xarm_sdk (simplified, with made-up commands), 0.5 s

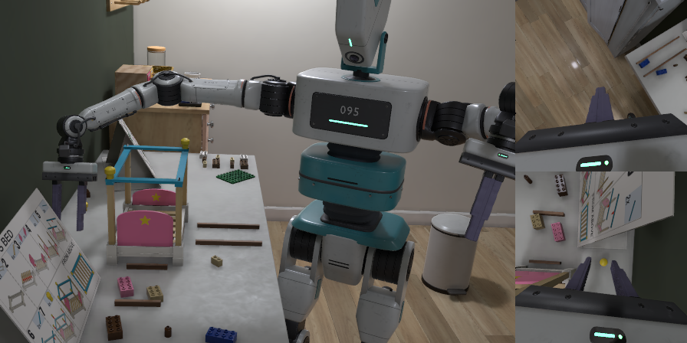R 476 -626 129, 28 15 -95, 39 -92 -3, 48. L 477 336 345, 32 -14 -94, 6 -98 17, 0. Base. Camera 1508 330 772, -87 -36 -33, -40 91 6
right.set_servo_cartesian([476.2, -626.4, 128.5, -178.3, -18.4, 22.5])
right.set_gripper_position(318)
left.set_servo_cartesian([477.0, 336.2, 344.8, 169.8, -17.7, 6.4])
left.set_gripper_position(0)
base.move(0.0, 0.0, 0.0)

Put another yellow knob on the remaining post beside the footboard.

right.set_servo_cartesian([470.7, -641.4, 63.4, -179.9, -20.0, 27.5])
left.set_servo_cartesian([476.8, 336.2, 344.2, 169.9, -17.6, 6.4])
